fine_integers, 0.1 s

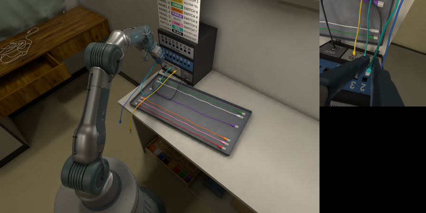R 722 332 900, 38 1 -93, -2 100 0, 10. Base. Camera 61 -424 1681, 40 50 -77, 70 -71 -9
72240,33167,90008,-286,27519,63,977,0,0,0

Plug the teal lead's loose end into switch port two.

73383,33132,90071,-146,27658,144,0,5,3,2
